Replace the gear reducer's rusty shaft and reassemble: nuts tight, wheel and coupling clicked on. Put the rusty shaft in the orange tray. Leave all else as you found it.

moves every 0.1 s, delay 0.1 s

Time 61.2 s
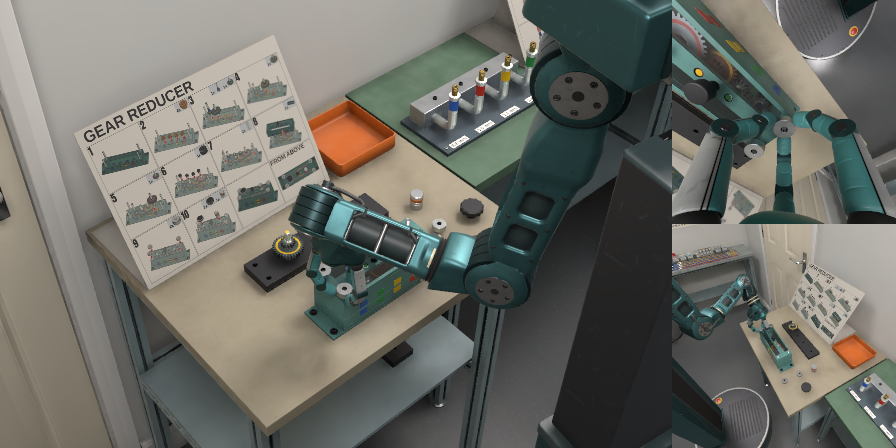C545 R496786501500600500447500415023t500480653i518510653m483510653e549736465

Rt500518491i479488487m522487486
Rt500527484i469482477m532481475
Rt500528483i468481475m533481473
R500499500500497500500t500528482i467481474m534480472
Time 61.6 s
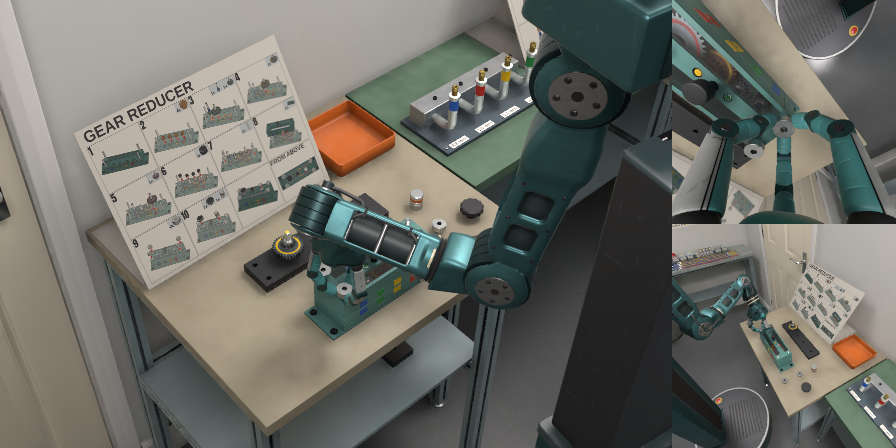C545 R496787501500600500447500415019t500482651i516509651m485509652e549736465

R500499500500482500500t500528482i467480473m534480471
R500499500500466500500
R500499500500459501500
R500499500500458501500
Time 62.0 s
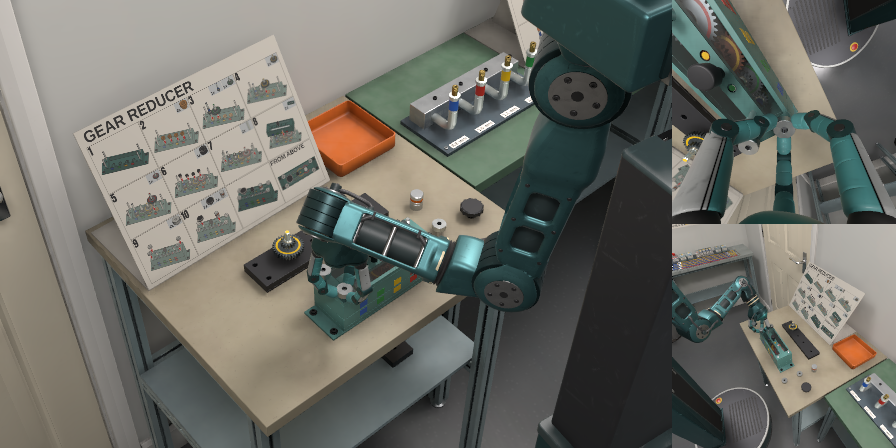C545 R496787501500600500480500402019t500483651i516509651m485509651e556737463

R500499500501458500500
R500499500501458500500
R500499500500458501500
R500499500500461501500t500522488i473484481m527484480
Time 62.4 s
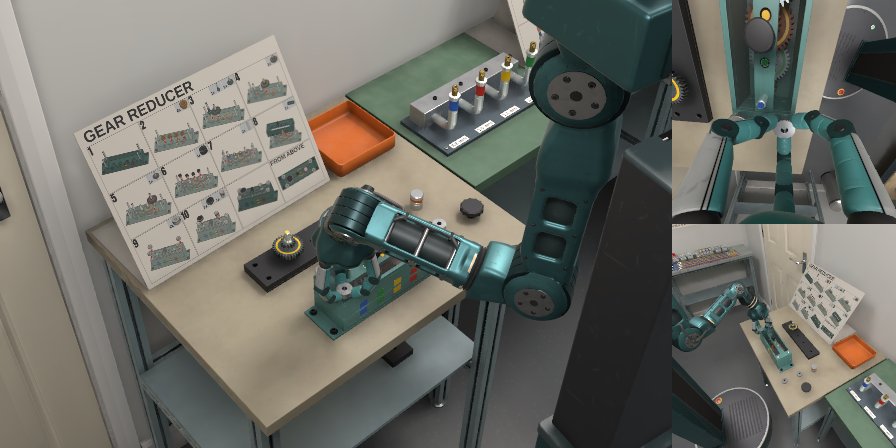C545 R496787501501600500543500409018t500483651i516509651m485508651e565737460

R500499500501475501500t500508497i490494495m510494495
Rt500499500i500500501m499500500
Rt500499500i501501500
Rt500499499i501501499m499500499
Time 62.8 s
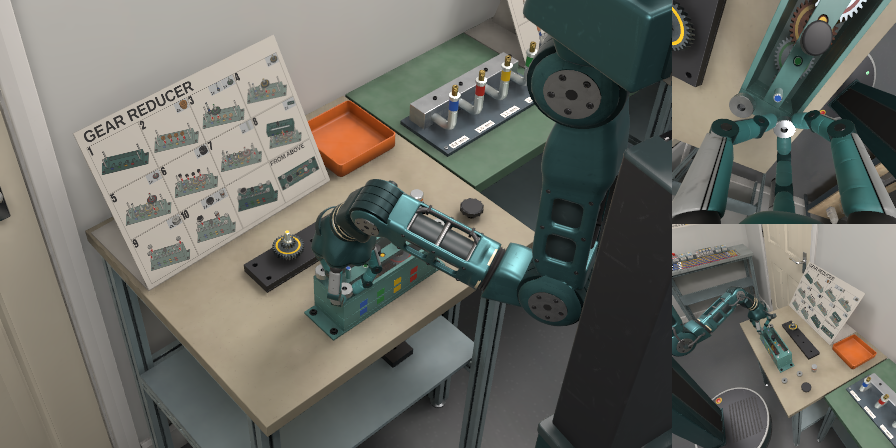C545 R496787501499600501568501426022t500481652i517510652m483510652e567737459

Rt500498499i501501499m499501499
Ri501501499
Rm499501500
Rt500498500i502501500m497502500
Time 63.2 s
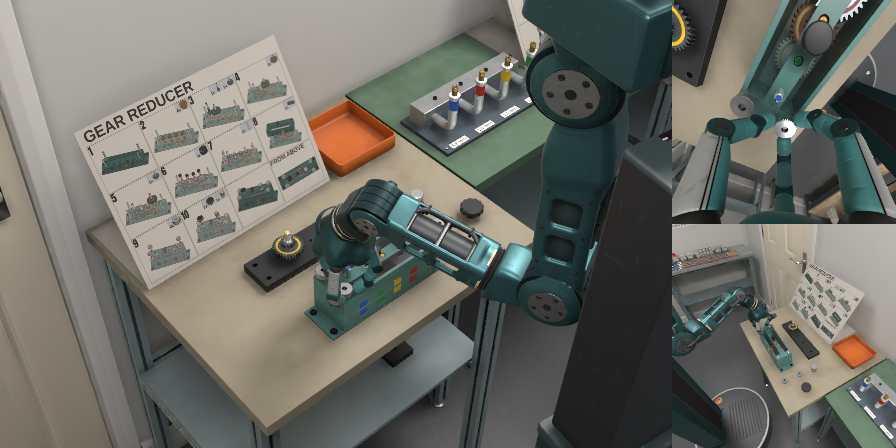C545 R496787501499600500567501426026t500479651i519511651m482510651e567737459

R500499500500502500500t500492501i507504501m492505501
R501498500500505500500t500491501i507504501
R501499498500508500500m494503501
R502500497499510500500
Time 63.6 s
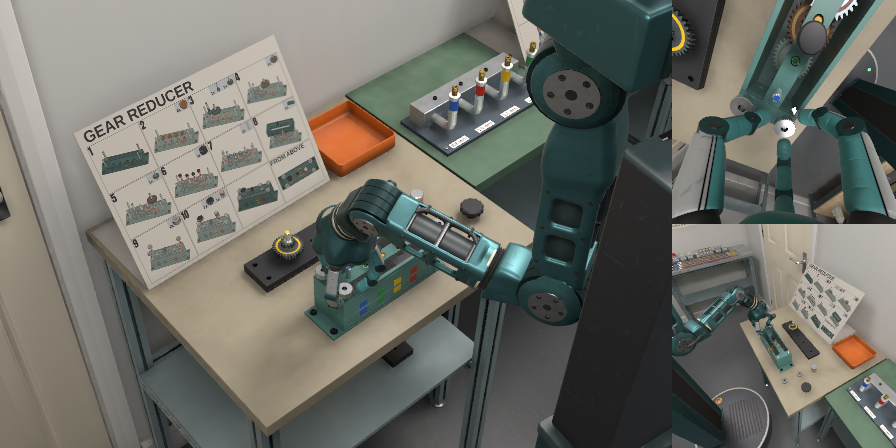C545 R496786500499600501562501421043t500470652i526515652m475515652e567737459

R502500497499509500500
R501500498500507500500
hold
Ri501500500
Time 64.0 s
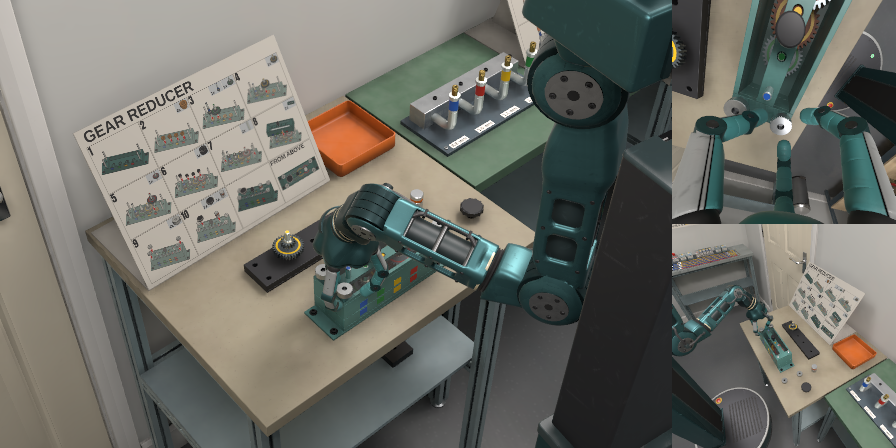C545 R497786500499600500554501416045t500469652i526515652m474515653e567737459

hold
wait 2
R503501496500500499500
R505502491
R500502487
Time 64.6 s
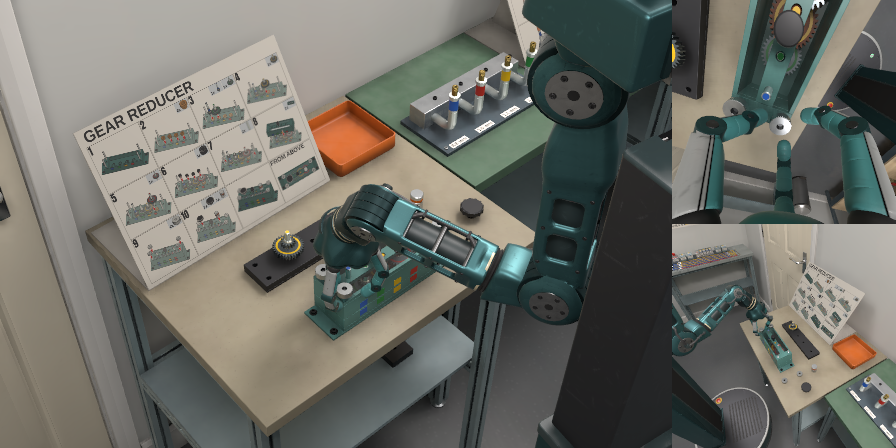C545 R497786498500600500553500415045t500469652i527516652m474515653e568737459

R495501485t500501500
R499501483
R506500482t500505499
R516500488t500507499
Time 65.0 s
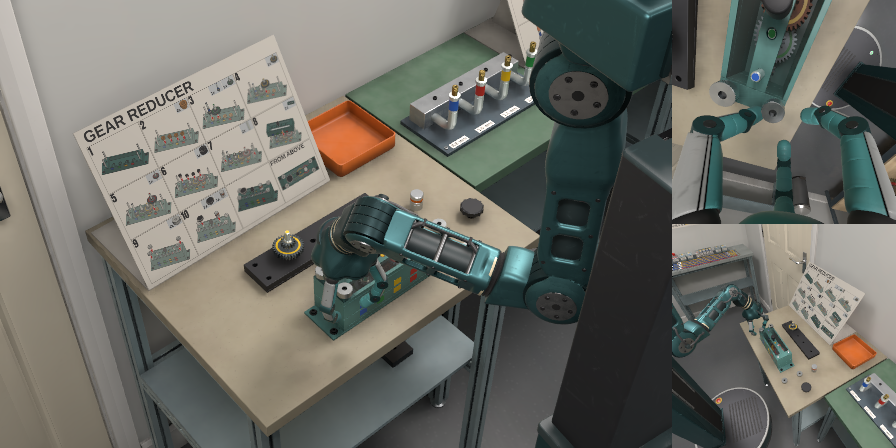C545 R496787493499600501554501416048t500464653i527516652m474515653e569737459

R523501496t500508499
R524501508t500508498
R521501520t500505499
R506500523t500497501
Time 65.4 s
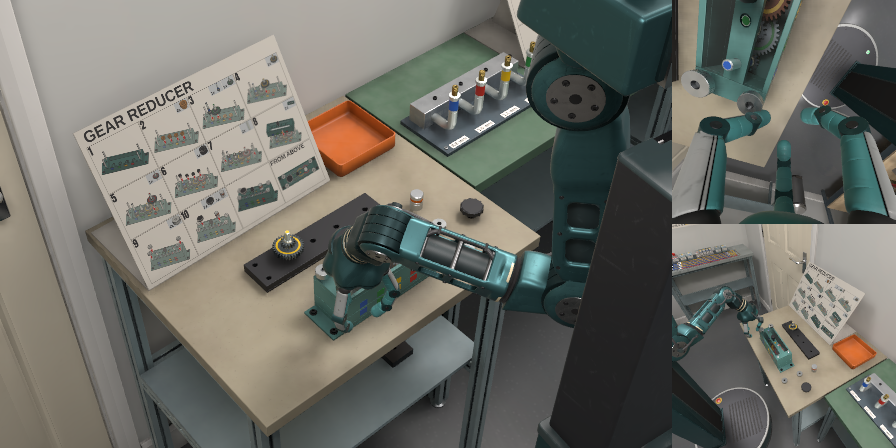C545 R503786491500600500555500416040t500477650i527516652m474515653e575736456

R493501520t500494502
R482500510t500493502
R478500500t500491502
R479499490t500492502
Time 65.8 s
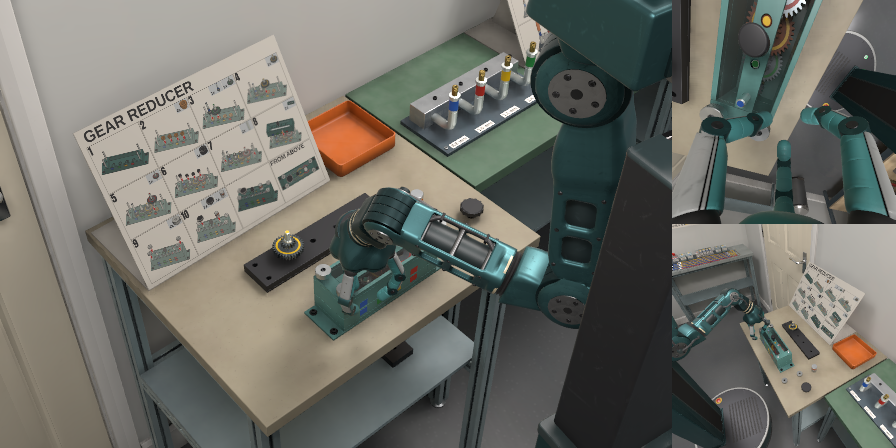C545 R501787499501600501553500415044t500470652i527516652m474515653e570736458

R486500483
R497500481
R507500483t500503499
R516500491t500504499
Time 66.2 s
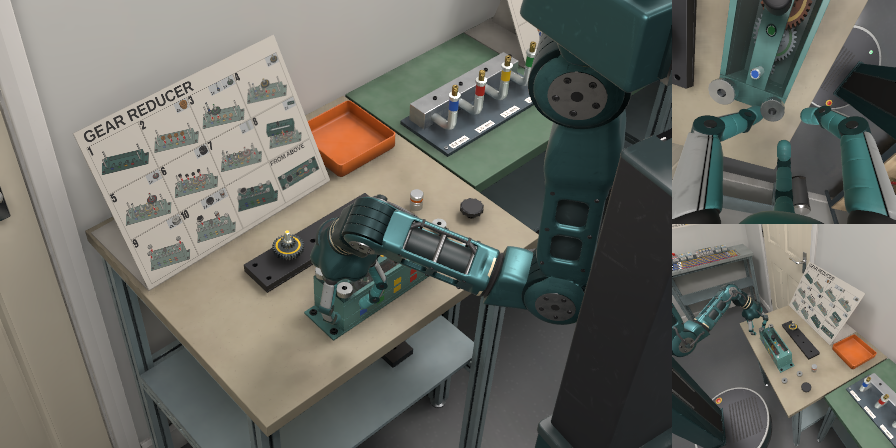C545 R496786492500600501554501416049t500463654i527516652m474515653e570736459

R522500498t500507499
R523500509t500508498
R523501520t500508498
R516500527t500502499
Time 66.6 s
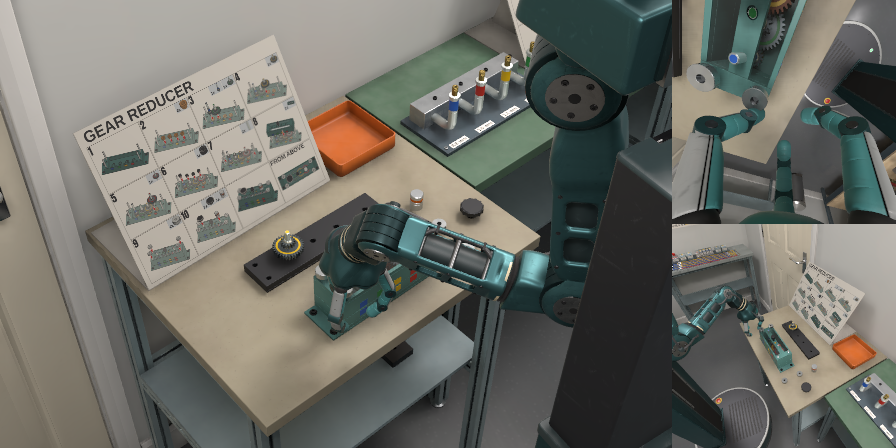C545 R501786490500600500556500417041t500476650i527516652m474515653e575736456

R498499523t500493503
R484500513t500491503
R477501502t500490503
R477501491t500490503
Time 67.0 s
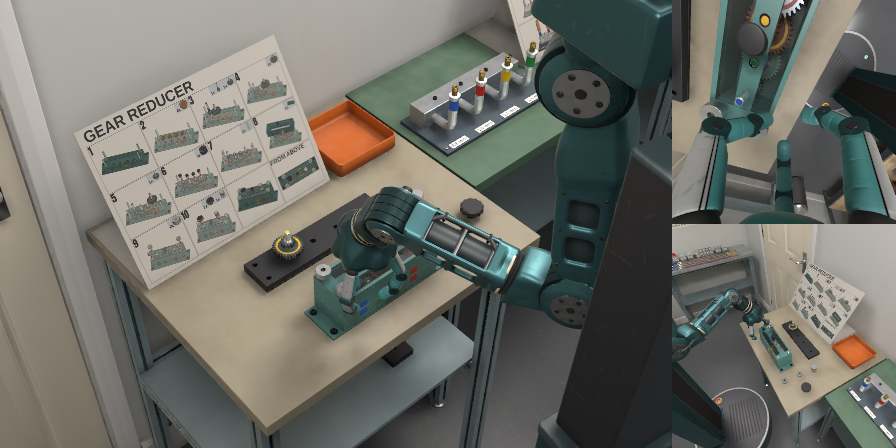C545 R502786499501600500553500415042t500474651i527516652m474515653e570736458

R482501482t500495501
R496500481
R508499484t500502500
R517499491t500503499
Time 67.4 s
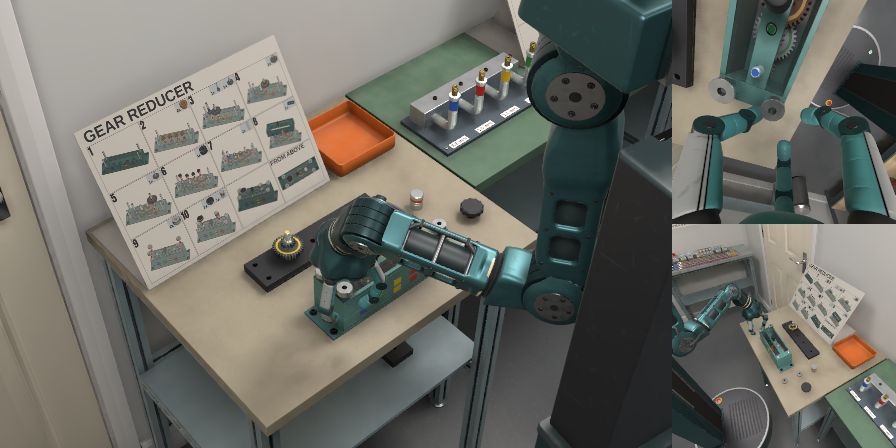C545 R496786492500600500553500415049t500464653i527516652m474515653e569737459

R521500499t500506499
R523501510t500509498
R523501520t500509498
R518500527
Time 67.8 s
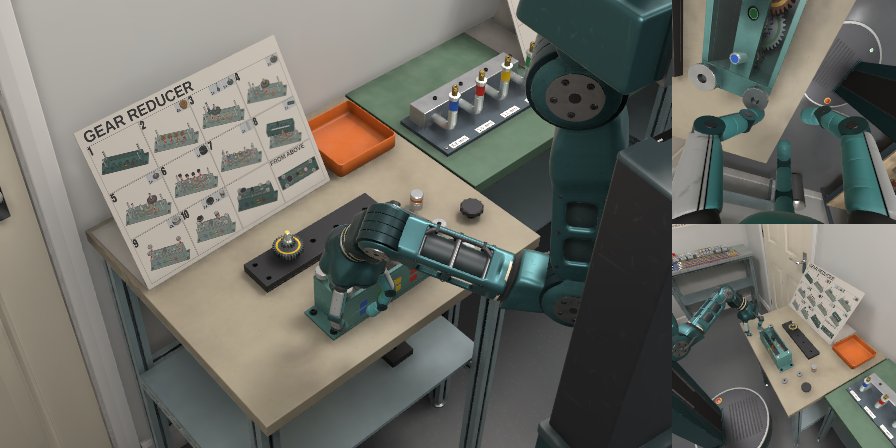C545 R500786490499600499556500417041t500475651i527516652m474515653e575736456

R500499524t500493502
R485501515t500490503
R477501503t500489503
R477500491t500490503
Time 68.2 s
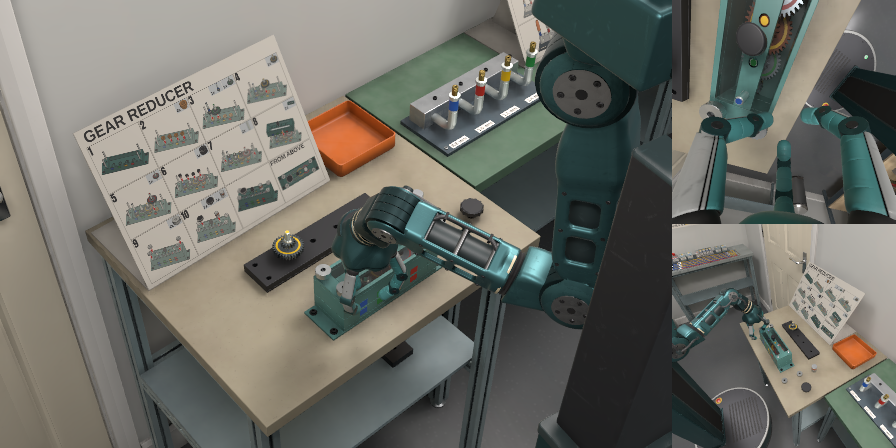C545 R502786499501600500553500415043t500473651i527516652m474515653e570736458

R482500483t500496501
R497500481t500501500
R508499484t500502500
R517499492t500504499
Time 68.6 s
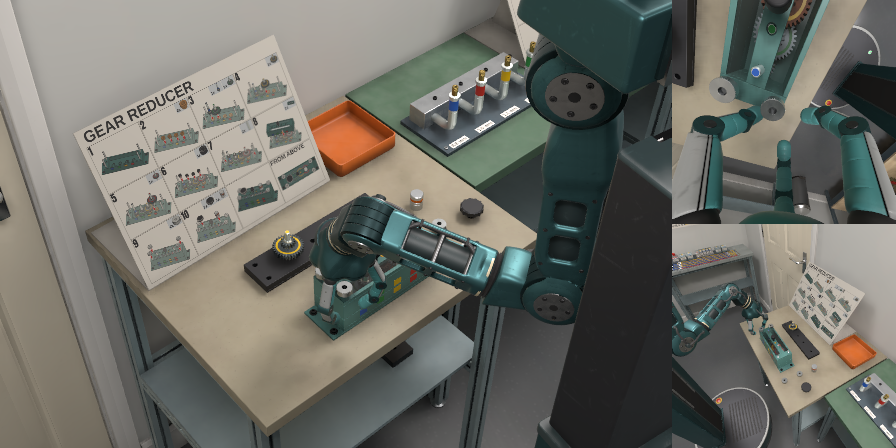C545 R496786491500600501554500416049t500463654i527516652m474515653e570736459

R521500499t500506499
R522501510t500508498
R522501521t500507498
R512500525
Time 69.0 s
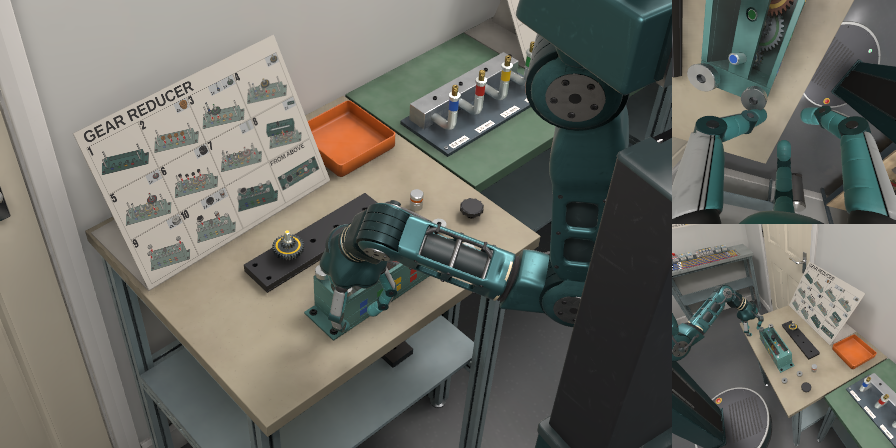C545 R502786491500600500555500417040t500476650i527516652m474515653e575736456

R496500523t500492503
R484501513t500491503
R477501503t500490503
R479501502t500491503
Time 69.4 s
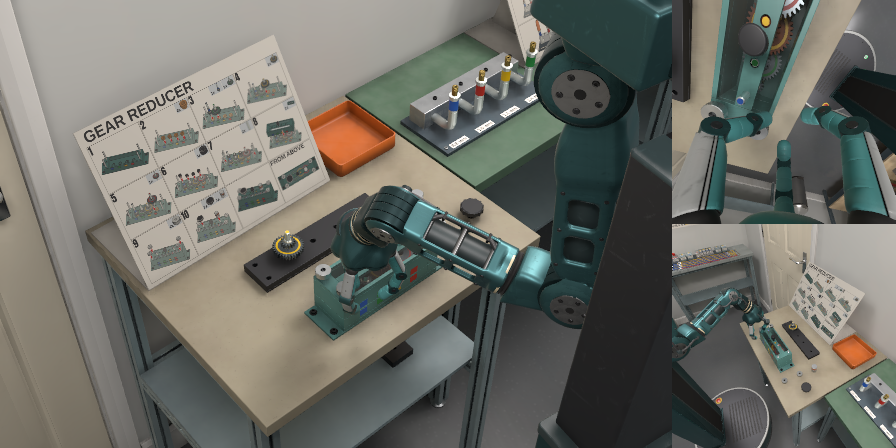C545 R502786499501600500553500415044t500471652i527516652m474515653e570736458

R486501504t500497501
R496500505t500501500
Rt500503499
hold
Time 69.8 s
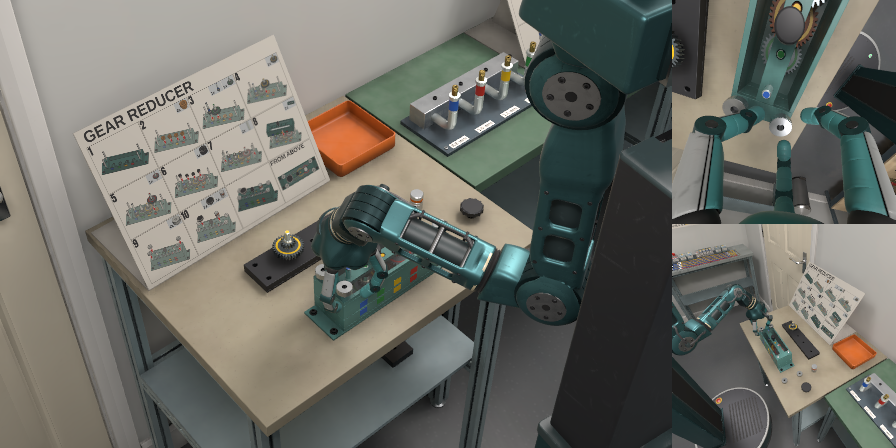C545 R496786499500600500554500416048t500465654i527516652m474515653e566737459

hold
hold
hold
hold
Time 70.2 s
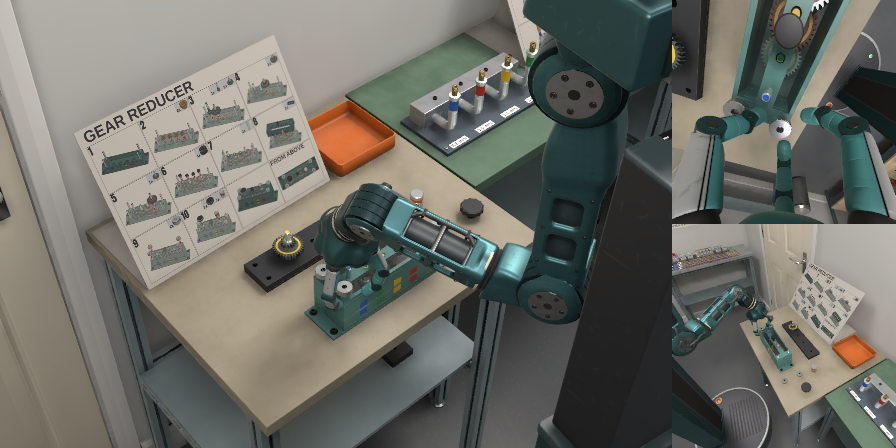C545 R497786500500600500554500416046t500468653i527516652m474515653e566737459

hold
R504499495
R505499489
R497499485
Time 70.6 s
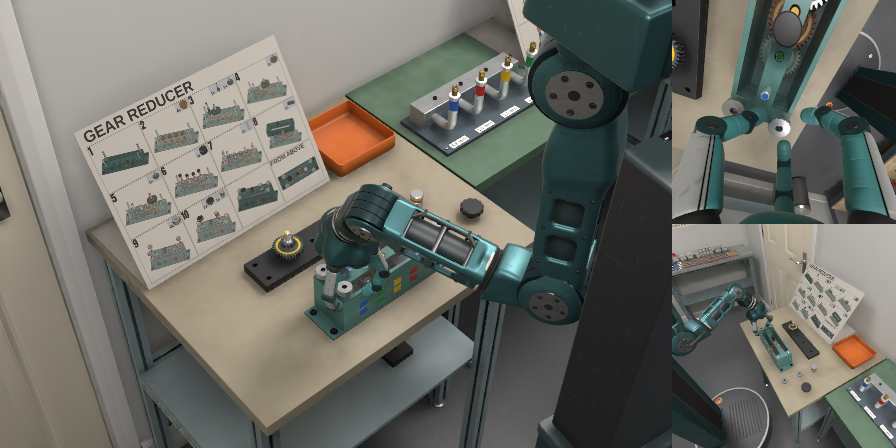C545 R497786499500600500553500416046t500468653i527516652m474515653e567737459

R490499482t500503499
R495500481
R505500484t500506499
R516500492
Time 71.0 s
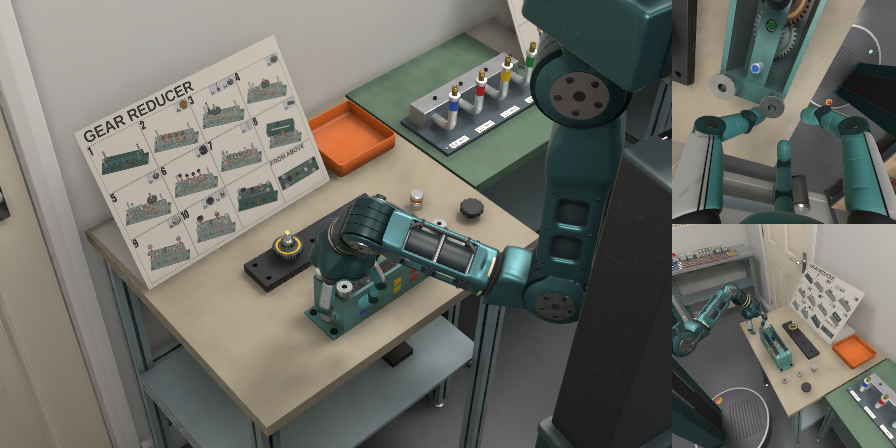C545 R496786492500600500554500416046t500468653i527516652m474515653e568737459

R523500501t500501500
R524501512t500498500
R518501521
R505501522t500492502
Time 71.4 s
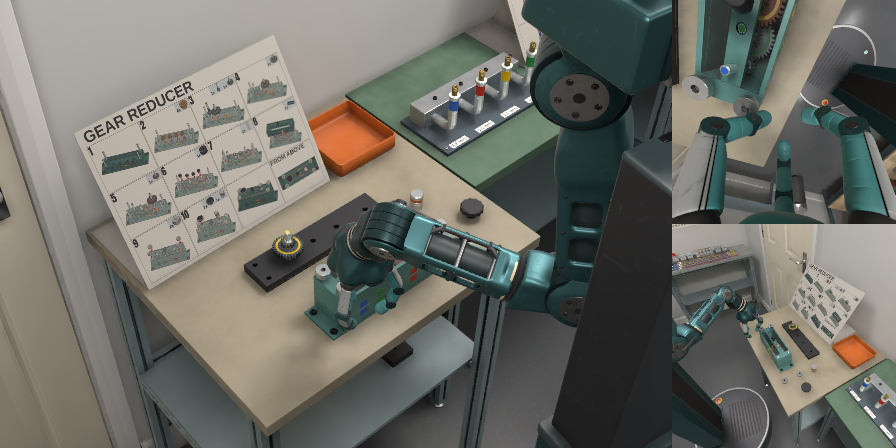C545 R504785492500600500554500416042t500474651i527516652m474515653e576736456

R492501517t500494502
R483500506t500499500
R479500499
R484501501t500503499
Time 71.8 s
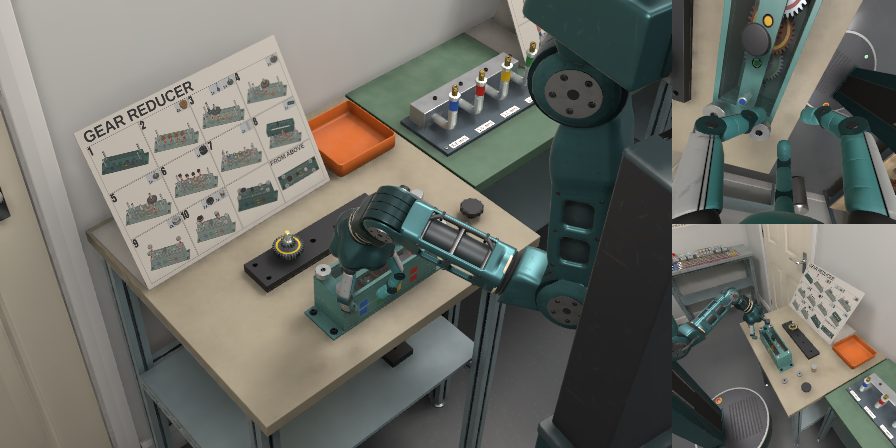C545 R501786498500600500553500415048t500465653i527516652m474515653e569736458

R491501506500501500500t500502499i498499500m503498500
R496499506500503501500i496498500m505497500
R498498503500505501500
R498499502500509500500i496498500
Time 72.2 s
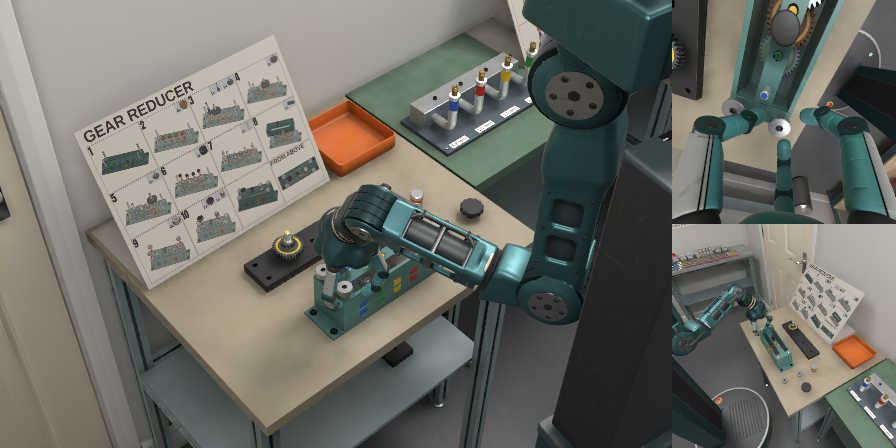C545 R497786499500600500551500414043t500467652i525514652m477513653e566737459

R498499503500512499500t500503500i497498499m504498499
R498500502500510500500t500510497i489494495m512493494
R499500501500511500500t500504500i499499500m501500500
R501500501500527500500t500503501
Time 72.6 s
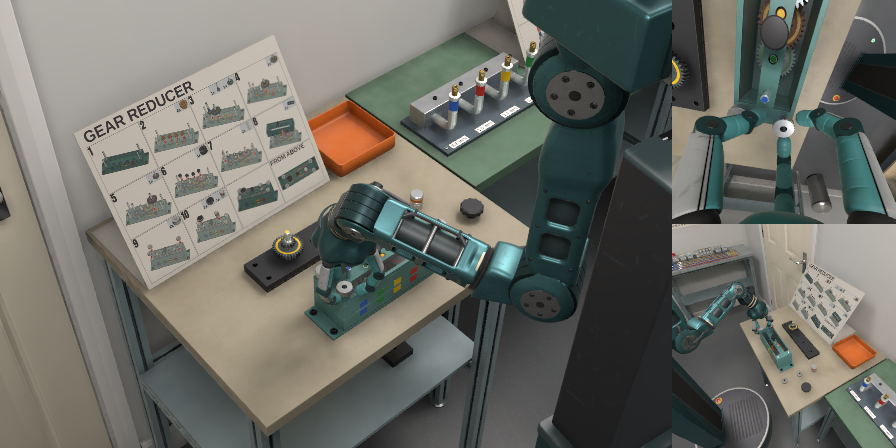C545 R496786500500600500537500407027t500473651i518510650m484509650e563737461

R500500501500540500500t500501502i505503503m495503503
R499499501500529500500t500500501i500500501m499500500
R499500500500511499500t500508497i489493495m510494495
Rt500502500i499500500m499501500
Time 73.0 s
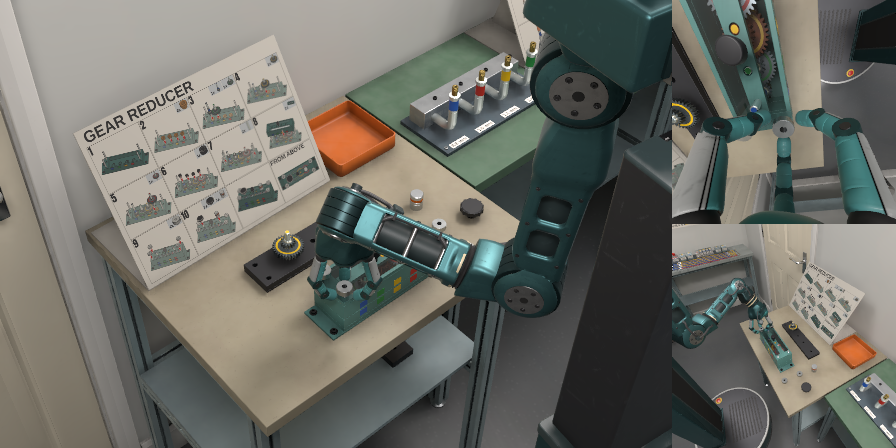C545 R496785501499600500495500400032t500474653i521512652m481511652e557737463

Rt500502500i500500501m500500501
Rt500502501i503502502m496502502
Rt500504501
Rt500504500
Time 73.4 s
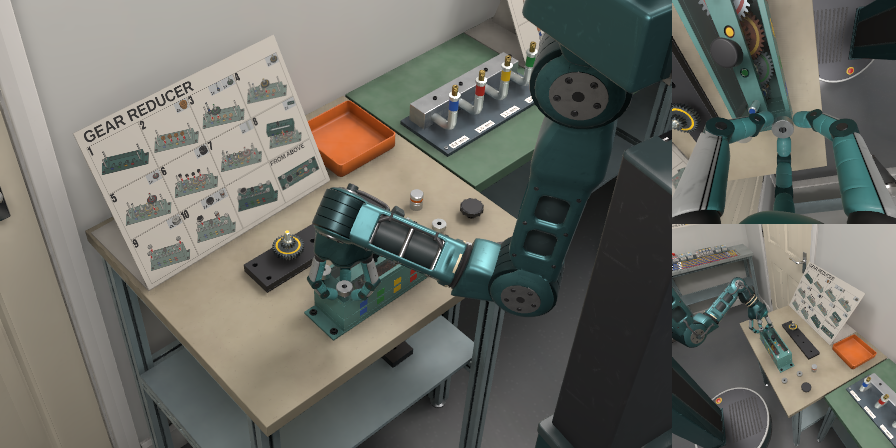C545 R496786500500600500495500400027t500478652i519511652m481511652e557737463

Rt500504500
Rt500507497i490494496m510494496
Rt500514492i480488489m520489489
Rt500520489i474485484m525485484
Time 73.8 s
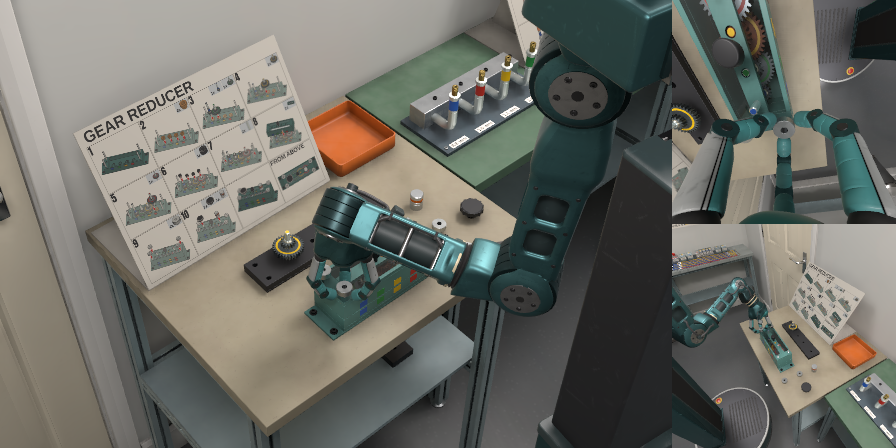C545 R496786501500600500495500400021t500482652i517510652m483510651e557737463

R500499499500496500500i477486484m523487485
R500500499500477500500i477487485m522487486
R500500499500457500500
R500500499500448501500
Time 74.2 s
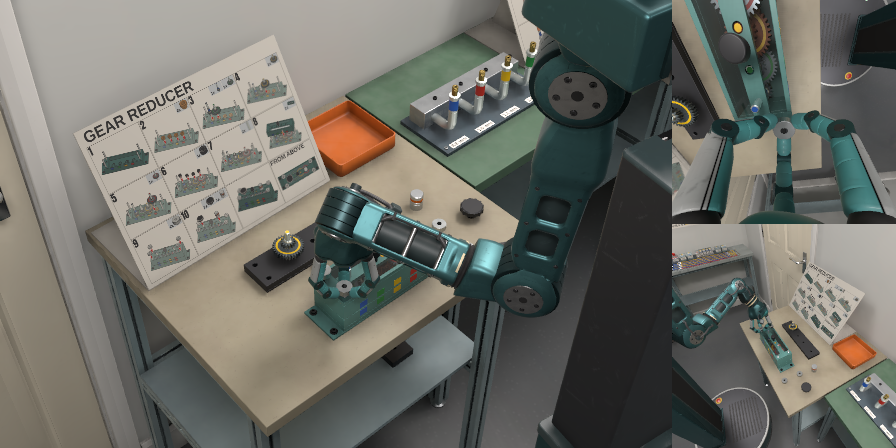C545 R496786501501600500519500402019t500482651i515509651m485509651e562737461

R500499499500450501500
R500497500500469501500
R500496500500489501500
hold
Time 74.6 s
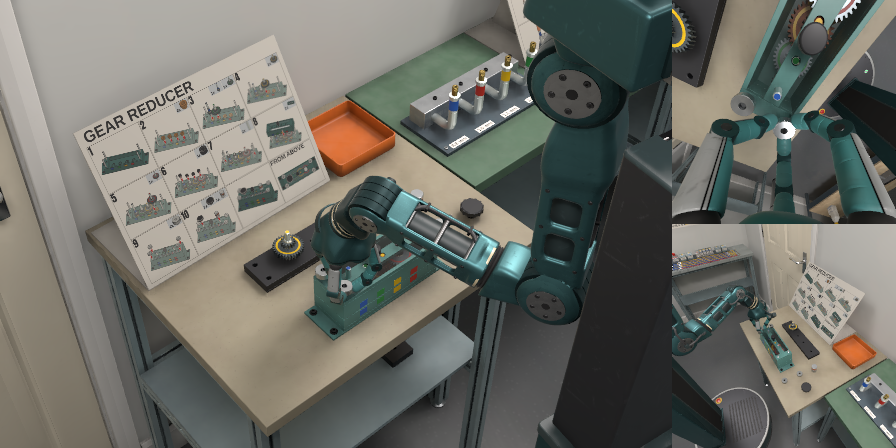C545 R496785501500600500569500428019t500483651i515509651m484509651e567737459

hold
R500500500500500500500
hold
R500499499
R500494499500504500500
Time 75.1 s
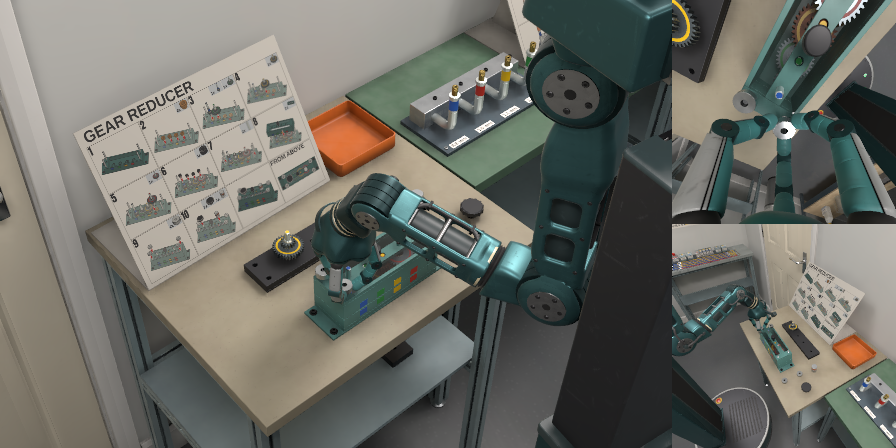C545 R496785501500600500570500428019t500483651i515509651m484509651e567737459

R499490498500508500500
R494491493500512500500
R488496487500514500500t500518490i478486485m521486486
R480506479500515500500i478486485m521486486
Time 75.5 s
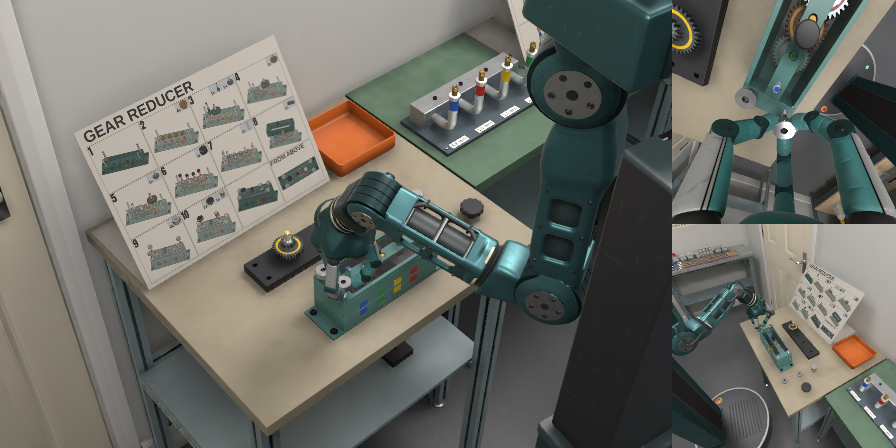C545 R495781499500600500561500421019t500483651i515509651m484509651e565737460

R474516473500516500500i478486485m521486486
R475526473499516500500i478485485m521486486
R480533477499515500500i478485485m521486486
R487535486500515500500i478485485m521486486
